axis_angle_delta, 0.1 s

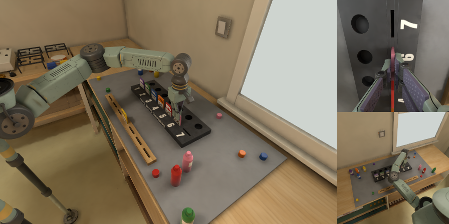R 804 -136 91, 0 0 -100, -100 1 0, 5. Base. Camera 431 -614 606, 43 64 -64, 84 -54 2

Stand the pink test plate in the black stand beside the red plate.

position: 0.0 0.0 -0.1; rotation: 0.27 0.95 0.15 0.1; gripper: 2.0
base: 0.0 0.0 0.0
